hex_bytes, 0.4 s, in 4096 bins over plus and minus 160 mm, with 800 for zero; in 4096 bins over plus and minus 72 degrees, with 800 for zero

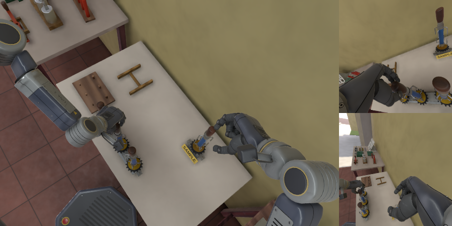R 176 555 174, -43 90 5, 12 0 99, 24, tips 15 20 124, 15 74 125, 7 43 74, -10 40 66, -22 39 60. L -110 885 306, 0 100 0, -49 0 -87, 22, tips 15 -27 124, 24 -63 125, 5 -65 125, -10 -40 61, -21 -40 55. Base. Camera 1946, 9 92 38, 99 -10 0

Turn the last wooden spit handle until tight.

808801801800800800C0B8008008008008008008008008008008008008008008007FB7FF8028027FCC7AEDC8008008008008008008008008008017F37E87F17EC7DA800800800
